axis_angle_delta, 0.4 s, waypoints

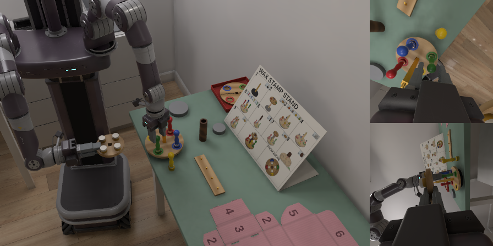R 449 164 168, -13 99 0, -1 0 -100, 11. L 375 382 126, 0 0 -100, 63 -78 0, 40. Base. Camera 1444 370 1279, -70 8 -71, 11 99 0

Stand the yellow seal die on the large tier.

right position: 0.0 0.0 0.0; rotation: 0.98 0.10 -0.17 0.1; gripper: 0.0
left position: 4.2 2.7 1.9; rotation: -0.01 -0.07 -1.00 0.5
base: 0.0 0.0 0.0
